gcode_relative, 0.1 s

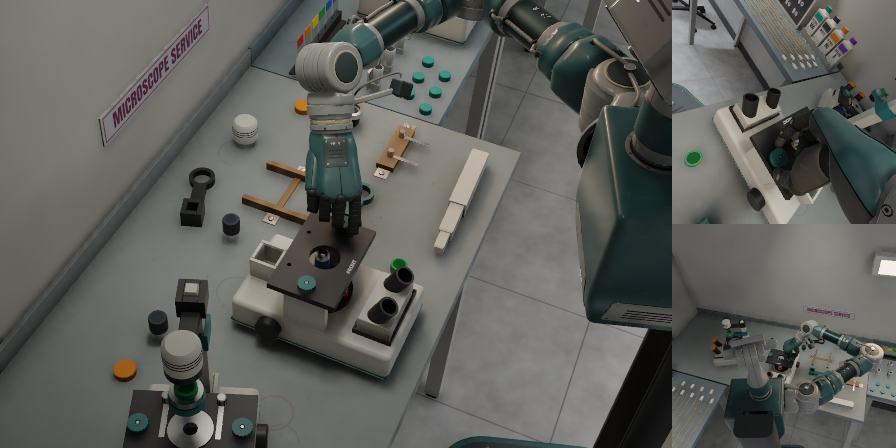R 416 -103 151, -1 1 -100, -21 98 1, 14, tips 9 27 124, 24 66 125, 7 45 69, -10 42 62, -21 40 56. Base. Camera 385 862 1186, 3 -68 -73, -99 -9 5

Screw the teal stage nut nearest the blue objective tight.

G91 G1 X0.0 Y0.0 Z0.0 A0.0 B0.0 C0.0 S2.5
M100 (thumb) 1.9 3.3 0.1
M100 (index) -1.1 -3.4 -0.4
